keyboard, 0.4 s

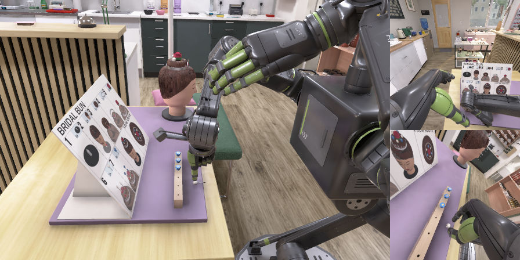R 17 485 637, 0 100 -2, 4 2 100, 8, tips 15 30 124, 16 62 125, 6 44 74, -10 40 66, -21 39 59. L 89 147 485, -33 79 51, 90 10 42, 96, tips 15 12 123, 21 -106 124, 4 -106 125, -13 -107 122, -28 -104 102. Base. Camera 1285, 2 47 88, 100 -3 0

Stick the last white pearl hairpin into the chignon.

R> d1 f2 s3 i1 L> w1
